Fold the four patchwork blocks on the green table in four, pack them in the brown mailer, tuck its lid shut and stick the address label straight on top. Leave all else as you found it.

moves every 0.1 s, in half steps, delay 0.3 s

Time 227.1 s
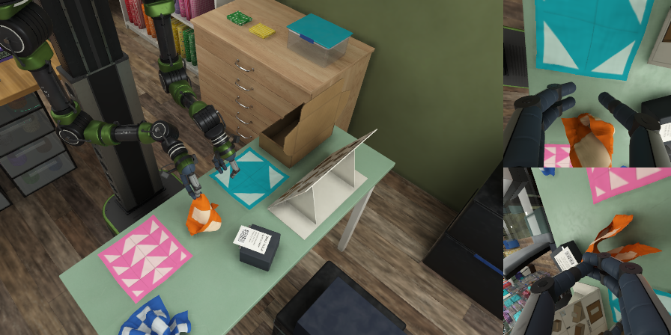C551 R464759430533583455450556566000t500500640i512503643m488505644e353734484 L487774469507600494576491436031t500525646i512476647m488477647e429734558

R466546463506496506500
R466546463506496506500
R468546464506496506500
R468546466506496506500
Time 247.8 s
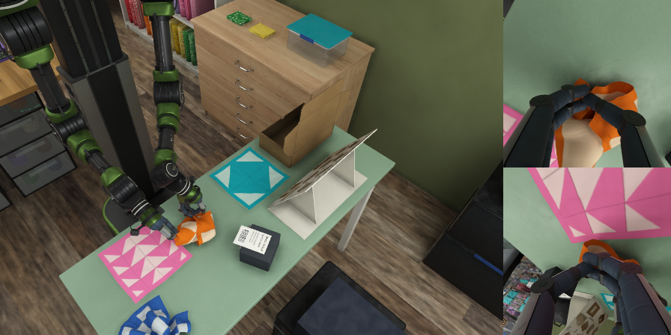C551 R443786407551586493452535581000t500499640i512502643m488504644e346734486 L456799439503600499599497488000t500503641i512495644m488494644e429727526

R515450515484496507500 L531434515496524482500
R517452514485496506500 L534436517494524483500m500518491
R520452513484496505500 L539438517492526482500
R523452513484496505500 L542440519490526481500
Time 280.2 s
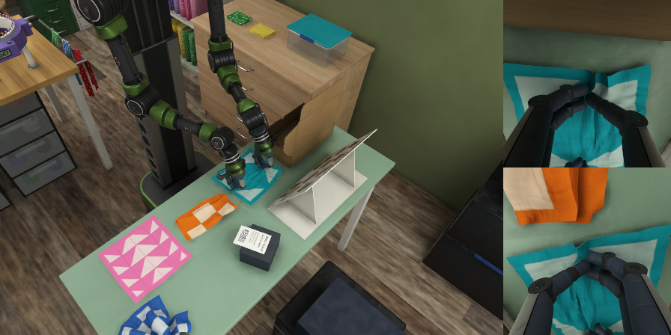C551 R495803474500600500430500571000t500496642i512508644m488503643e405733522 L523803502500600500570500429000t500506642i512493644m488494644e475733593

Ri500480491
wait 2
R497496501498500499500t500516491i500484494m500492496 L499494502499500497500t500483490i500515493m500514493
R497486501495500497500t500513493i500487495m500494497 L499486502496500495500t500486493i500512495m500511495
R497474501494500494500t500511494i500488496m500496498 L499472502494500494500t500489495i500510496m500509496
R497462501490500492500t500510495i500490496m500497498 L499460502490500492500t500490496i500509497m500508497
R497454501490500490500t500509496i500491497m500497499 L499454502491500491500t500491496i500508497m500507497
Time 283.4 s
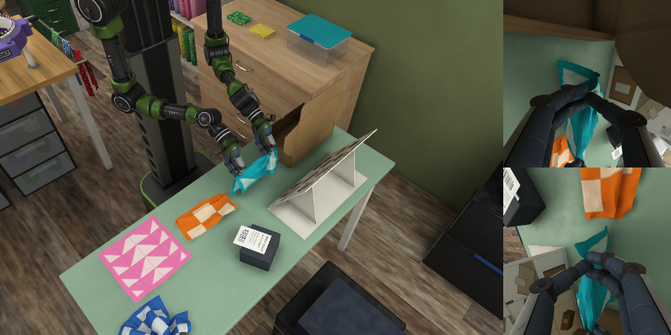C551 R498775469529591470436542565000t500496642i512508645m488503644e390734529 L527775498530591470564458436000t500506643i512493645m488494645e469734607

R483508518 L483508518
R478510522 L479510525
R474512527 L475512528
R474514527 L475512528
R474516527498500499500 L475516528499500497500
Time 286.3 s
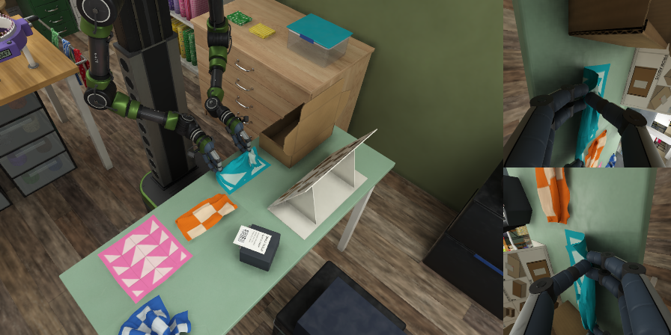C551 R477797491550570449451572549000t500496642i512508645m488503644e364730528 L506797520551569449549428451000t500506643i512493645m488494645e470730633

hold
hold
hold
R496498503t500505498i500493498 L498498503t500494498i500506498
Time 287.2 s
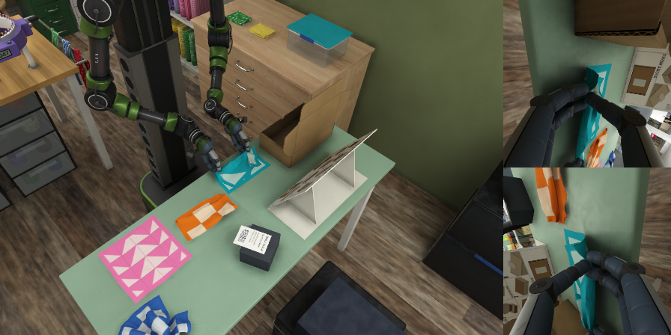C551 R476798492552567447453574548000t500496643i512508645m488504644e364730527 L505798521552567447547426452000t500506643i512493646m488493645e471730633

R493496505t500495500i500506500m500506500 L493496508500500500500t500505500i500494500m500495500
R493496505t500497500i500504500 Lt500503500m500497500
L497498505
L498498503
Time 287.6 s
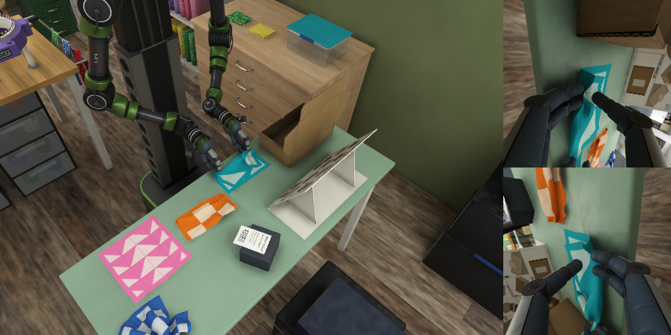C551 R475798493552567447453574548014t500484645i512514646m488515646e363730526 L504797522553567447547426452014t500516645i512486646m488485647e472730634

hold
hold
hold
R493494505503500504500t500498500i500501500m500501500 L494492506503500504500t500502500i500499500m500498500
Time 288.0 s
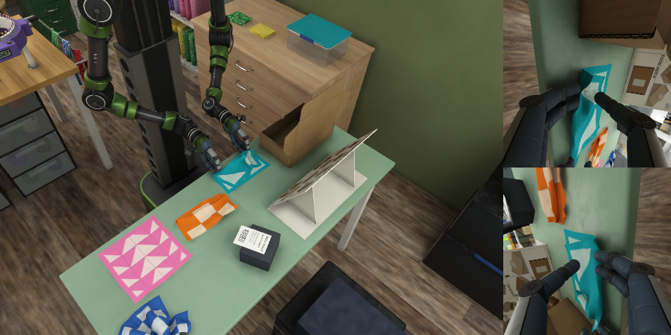C551 R474797494552567447453574548020t500481645i512518646m488518646e362730526 L504797523553567447547426452020t500519645i512482646m488482647e472730635

R486486508506500506500t500495500i500504500m500504500 L490484510506500506500t500505500i500496500m500495500
R482476513510500510500 L485474515510500510500
R480468512514500512500t500496500i500504500m500504500 L484468516514500512500t500504500i500496500m500496500
R484462507518500517500i500503500m500503500 L490464513518500517500i500497500
R491460500522500522500t500498500i500503500m500503500 L497462505522500522500t500502500i500497500m500497500
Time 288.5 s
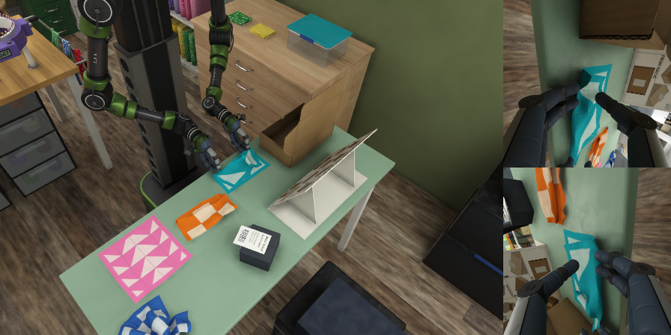C551 R473796494551568448452573549023t500479645i512519646m488519646e361729526 L503796523552568448548427452023t500521645i512481646m488481647e473729636

R499460493525500525500 L503462499525500525500m500498500
R503460486527500526500t500498500i500502500m500502500 L508460493527500526500t500502500i500498500m500498500
R506460481528500527500 L514460487527500526500
R509460475528500527500t500498500i500502500m500502500 L519460483528500527500t500502500i500498500m500498500
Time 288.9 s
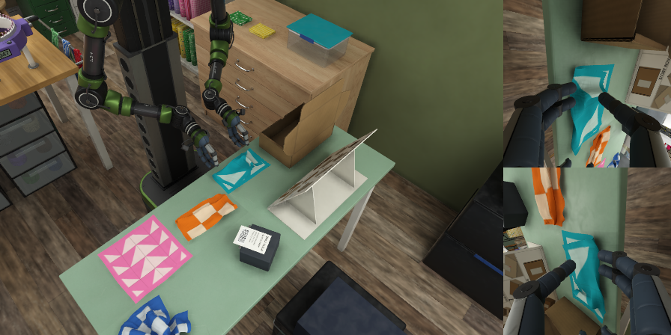C551 R470792495545577454446564555031t500475645i512523647m488523646e356728526 L501791526546577455554436446031t500525645i512477646m488477647e473728640

R515462469528500527500 L523460479527502529500
R518462464528498527500t500498500i500502500m500502500 L528462474527502529500t500502500i500498500m500498500
R522464460527498526500 L533464470527502526500
R523468458524498523500 L534468468524502523500
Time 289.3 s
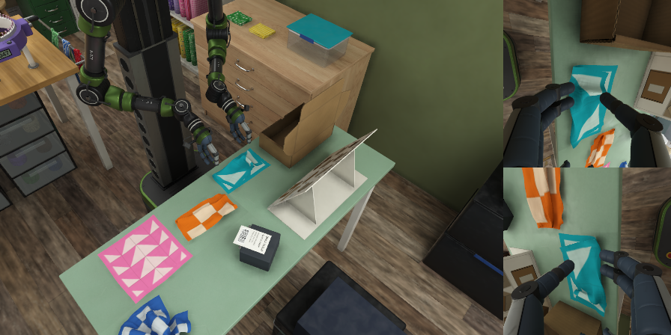C551 R471786493532589466438546564035t500473645i512525647m488525646e358728531 L503786525534588467563453438035t500527645i512475646m488475647e468728638

R523472463521498521500t500499500i500501500m500501500 L531474469521502521500t500501500i500499500m500499500
R520478468516498516500 L528478474516502516500
R514486478 L519486483
L509490491506500506500
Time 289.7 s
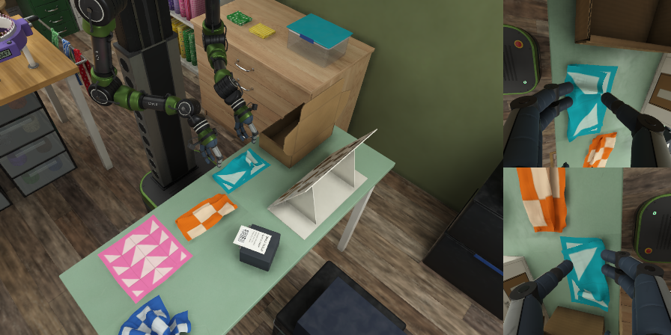C551 R474780487519596480433527569039t500472645i512527647m488527647e369731535 L508780520520596481568472432039t500528645i512473647m488473647e465732627

R501496498
hold
R497498501500500500500
L499500502
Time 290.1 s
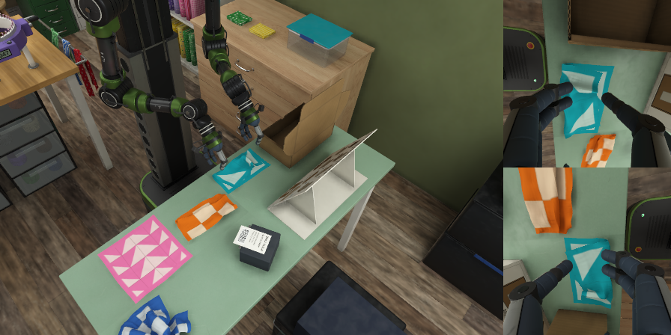C551 R476778483512598487431518570040t500471645i512528647m488528647e377733534 L511778517513598487569482430040t500529645i512472647m488472647e466733618

hold
hold
R513504498501500503500t500502500i500498500m500498500 L503504495502500501500t500498500i500502500m500502500
R528510495503500504500t500506499i500495499m500496499 L510510487503500504500t500494499i500504499m500505499
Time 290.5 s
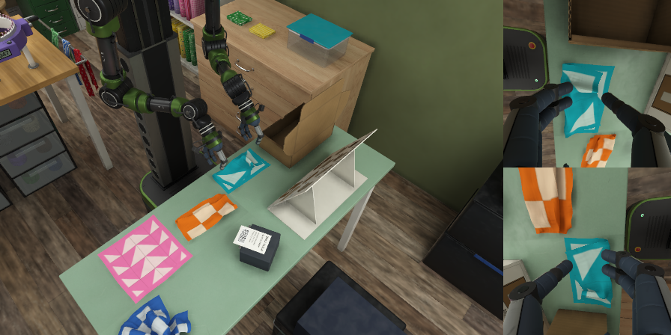C551 R476778483512598487431517570040t500471645i512528647m488528647e377733533 L511777517512599488569483430040t500529645i512472647m488472647e466733618

R547520490506500506500t500501500i500499500m500499500 L517520478506500506500t500499500i500501500m500501500
R560528487510500508500t500505499i500496499m500496499 L523530471508500507500t500495499i500504499m500504499
R562536487510500510500t500502500i500498500m500498500 L524538470509500509500t500498500i500502500m500503500
R560540487510500510500t500504500i500496500m500496500 L523540471509500509500t500496500i500504500m500504500
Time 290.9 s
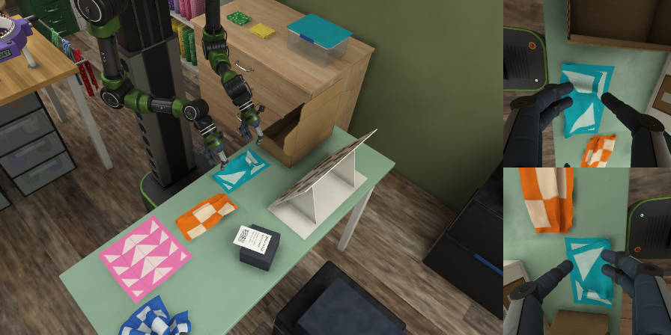C551 R478778482511599488431516570037t500473645i512526646m488526646e379733533 L512778516512599489569484430036t500527645i512474646m488474647e466733617

R550542489509500509500t500503501i500496501m500497501 L518544476509500509500t500496501i500503501m500504501
R542544491510500508500t500504501i500496501m500496501 L515546481509500509500i500504501m500504501
R529548493510500508500t500504500i500496500m500496500 L510548487510500510500t500496500i500504500m500505500
R521550496510500508500t500505500i500494500m500495500 L508550490510500508500t500495500i500505500m500506500
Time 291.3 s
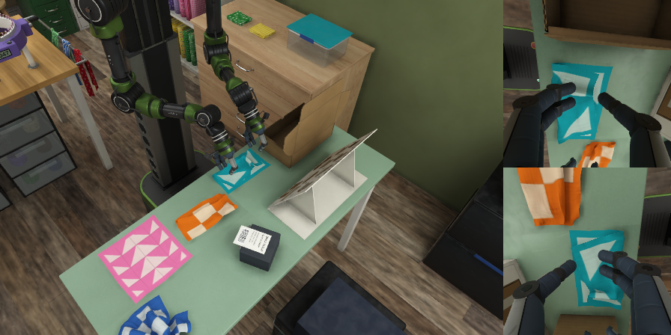C551 R487784480506600493430509571030t500477645i512523646m488523646e391734528 L515784512507600493570490429029t500523645i512477646m488477646e469734609

R511556497t500504500m500495500 L503554495506500506500i500505500
R505558498t500503499i500498499m500498499 L501556498t500497499i500503499m500503499
R500552500502500501500t500502500i500498500m500497500 L499550502t500498500i500503500m500502500
R499540502t500504499i500497499m500497499 L499540502500500500500t500496499i500502499m500503499
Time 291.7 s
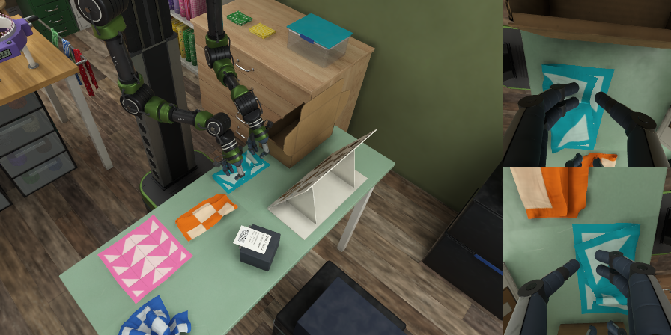C551 R493792479501600498430502571020t500481645i512518647m488519647e400734525 L518792509502600499570498429020t500519645i512481647m488483647e471734602

R499524502t500508497i500494498m500494498 L499524502t500493497i500505498m500506498
Rt500501500i500499500m500499500 Lt500500501i500501500m500500501
R499504502t500497501i500501501 L498504499t500502501i500500501m500498501
Rt500496502
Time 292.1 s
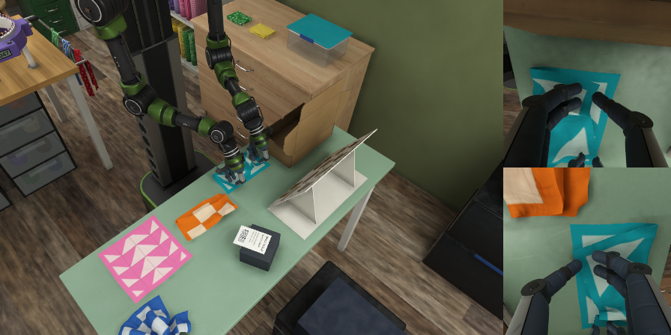C551 R494800479500600500430500571013t500485645i512515646m488515646e402733524 L518800509500600500570500429012t500515645i512485646m488486646e472734601

hold
Lt500501500
L499498502
R497500501
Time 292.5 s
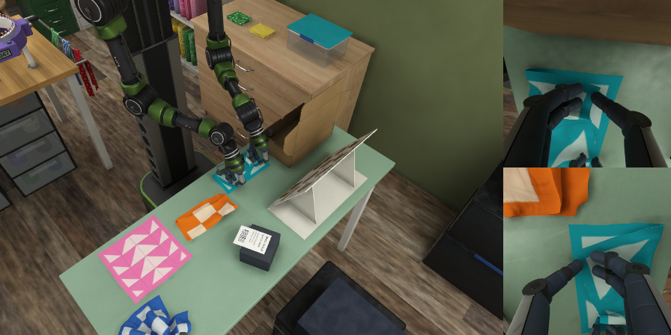C551 R494802479500600500430500571011t500485645i512513647m488514646e402733524 L518802509500600500570500429011t500514645i512486647m488486647e472734600

L499500502
hold
R499502502
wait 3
R497500501t500499500 L499500502
hold
hold
Ri500501500
L500500500
R493500496 L503500502
R489500491 L508500502
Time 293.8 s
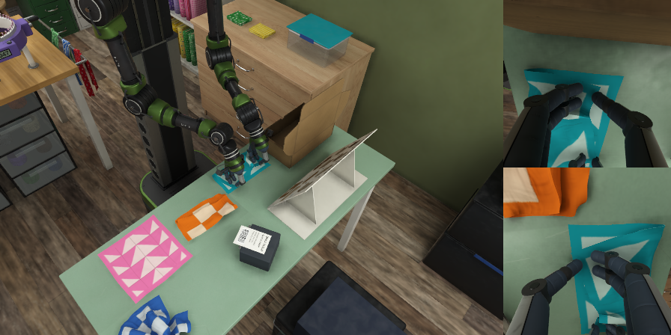C551 R494802479500600500430500571012t500485645i512514647m488514646e402733524 L518802509500600500570500429012t500515645i512486647m488486647e472734600

R486500488 L512500502
R484500487 L514500503
R483500486 L514500503
R483500486 L516500504
R483502486 L516500504
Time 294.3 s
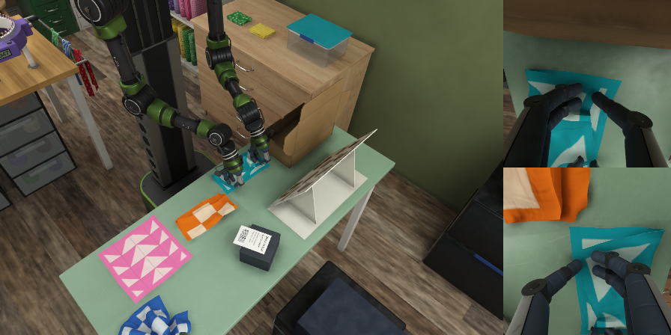C551 R492802477500600500430500571012t500485645i512514646m488514646e401734524 L519802509500600500570500429012t500515645i512486647m488486647e472734600

R484500487 L516500504
R483500486t500499501 L514500503
R483500486 L514500503
R483502486 L514500503
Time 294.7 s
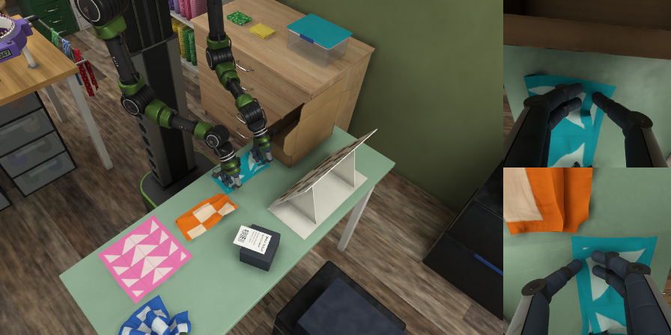C551 R490802475500600500430500571012t500485645i512514646m488514646e400734524 L522802509500600500570500429012t500515645i512486647m488486647e473734599

R486502488 L512500502
R489502491 L509500500
L504500500
hold
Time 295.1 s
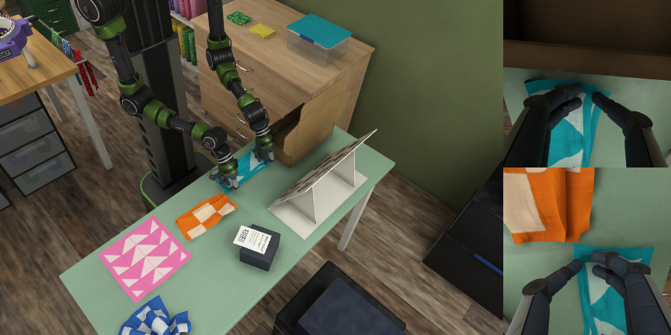C551 R487802473500600500430500571012t500485646i512514647m488514646e399734524 L524802510500600500570500429012t500515645i512486647m488486647e473734599

hold
R498496499t500498500m500501500 L499490502500498500500t500502500i500499500m500498500
R497488498499502502500t500496500i500502500m500502500 L497480501500496500500t500504500i500496500m500495500
R497478498500504500500 L496466500500494500500
R496468500500504500500t500497500i500503500m500503500 L492456498500492500500t500504500i500496500m500496500
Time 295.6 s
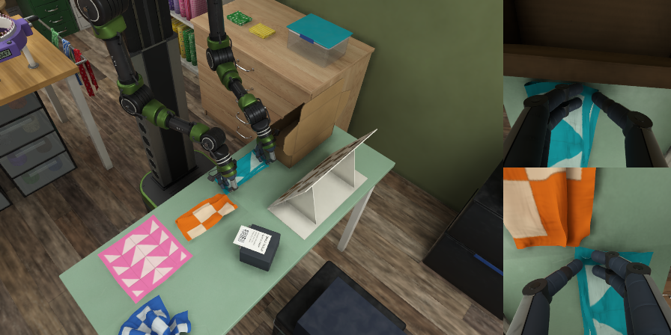C551 R487802472500600500430500571012t500485646i512514647m488514646e398734524 L525802510500600500570500429012t500515645i512486647m488486647e473734598

R494464499500504500500t500499500 L490454497500488500500t500503500i500496500m500497500
R492462498500504500500t500499500i500502500m500503500 L489460496500484500500t500504500i500496500m500496500
R490464497500504500500 L487466495501476503500
R491466495498504499500t500499500i500502500 L484470491501468503500t500504500i500496500m500496500
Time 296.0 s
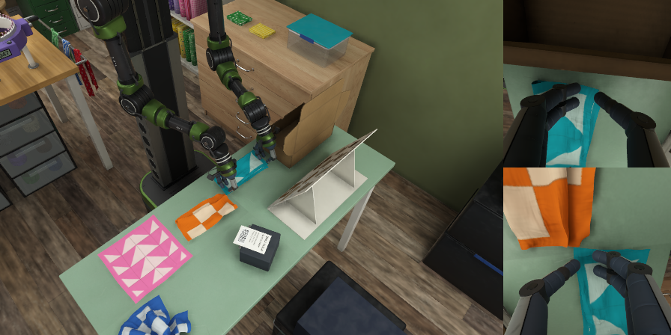C551 R486800471500600500431500572018t500481646i512516647m488516646e398734524 L525798510500600500572500431020t500519645i512482647m488482647e473734599

R490468494498504499500i500501500 L480474491501464503500
R489470491497506498500t500499500i500501500m500501500 L478476490501462503500t500503500i500496500m500497500
R485470489i500501500 L475478491503460504500t500502500
R482470488497504498500t500499500m500501500 L472478489502460505500t500503500i500497500m500497500
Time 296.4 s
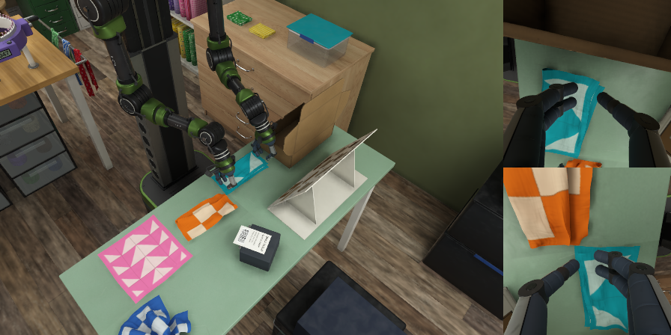C551 R485794471500600500432500574021t500481646i512518647m488518646e397734525 L523792509499600500580501440028t500523645i512478647m488478647e473734598

R480470487497504498500i500501500 L470480488502460505500
R481472485497504498500t500499500i500501500m500501500 L468480487502460505500t500504500i500497500m500496500
R479474484497506498500i500501500 L468484487503460504500
R478474481t500499500i500502500m500502500 L468486487503460504500t500503500i500496500m500496500
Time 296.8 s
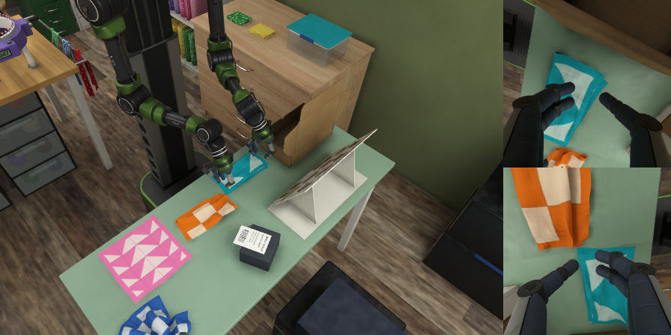C551 R483789469501600498434502575023t500480646i512519647m488519646e396734526 L519789507497600501591503458035t500526645i512475647m488475647e474733595

R476474482497504498500t500499500 L468488487503460504500t500502500m500498500
R477474480497504496500t500498500 L469490490503460504500t500503500i500497500m500497500
R476474482497504496500 L472492489502460505500i500498500
R477474480497506496500i500501500m500501500 L472492489500460504500t500503500i500497500m500497500
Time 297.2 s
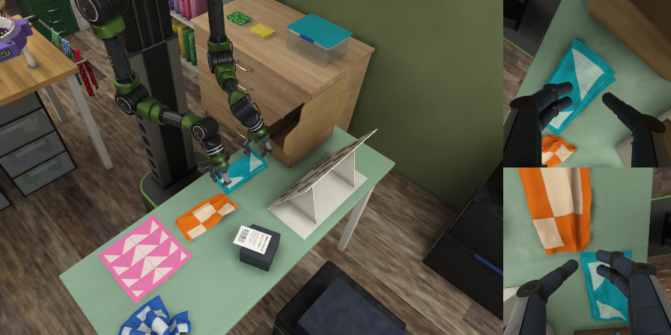C551 R480785466502600497436504577025t500479646i512520647m488520646e394734526 L514786505494600500598505479042t500530645i512471647m488471647e474733591

R476474482 L474496490500460504500
R475476479497504498500t500499500i500501500m500501500 L475498491501460503500t500503500i500497500m500497500
R474476481497504498500i500501500m500501500 L477502492501460503500t500502500m500498500
R476476482497506498500i500501500m500501500 L477504492499458502500t500502500i500498500m500498500
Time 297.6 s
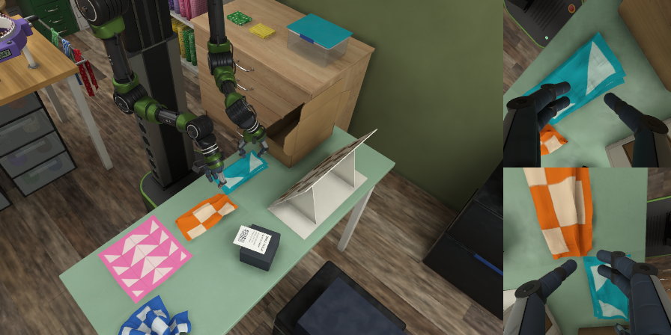C551 R476781463504600495438506578028t500477646i512522647m488522646e392734527 L510785503492600500600508501047t500533645i512468647m488468647e475732586

R477476485497506498500 L478504490498460503500
R477474485497508498500 L478506490498460503500t500502500i500498500m500498500
R477476485497510498500 L480508491498460503500t500502500i500498500m500498500
R476476482497510498500t500499500i500501500m500501500 L480510491498460503500t500503500i500497500m500497500
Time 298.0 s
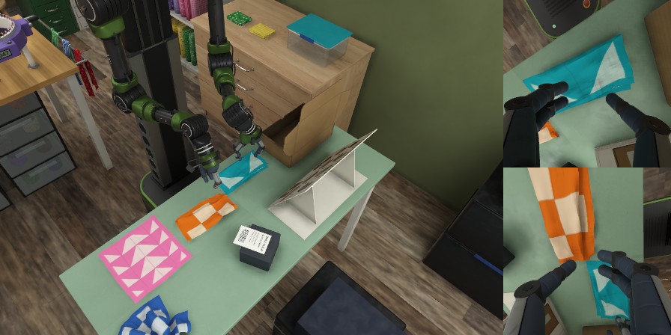C551 R473777460505600494440508580030t500476646i512523647m488523646e391734528 L506785501491600498597509523052t500535645i512466647m488466647e475731582

R475476484497510498500 L481512494498460503500
R477478485497510498500m500501500 L481514494501460503500t500502500i500498500m500497500
R477478487497510498500 L482514495501462503500m500498500
R479480488497510498500 L483514493499466502500t500501500i500498500
